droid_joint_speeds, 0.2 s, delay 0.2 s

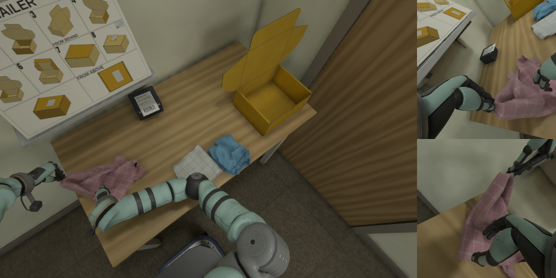R joints 64 12 -53 95 57 -121 110, 511 61 56, 1 0 -100, 100 3 1, 40, tips 13 13 105, 18 65 105, 3 66 106. L joints 84 54 -59 81 109 -70 12, 631 131 172, 1 0 -100, -64 77 0, 0, tips 12 -36 106, 18 -43 106, 3 -36 104. Torso joints 191. Base. Camera 196 -133 897, 32 -28 -91, -60 -80 3

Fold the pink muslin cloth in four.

[-0.03, -0.03, -0.12, -0.21, -0.20, 0.32, -0.10, 0.51, 0.000, 0.000, 0.000, 0.000, 0.000, 0.000, 0.000, 0.000, 0.000, 0.00, 0.00, 0.00, 0.00, 0.00, 0.00, 0.00, 1.00, 0.000, 0.000, 0.000, 0.000, 0.000, 0.000, 0.000, 0.000, 0.000, 0.000, 0.000, 0.000, 0.00]
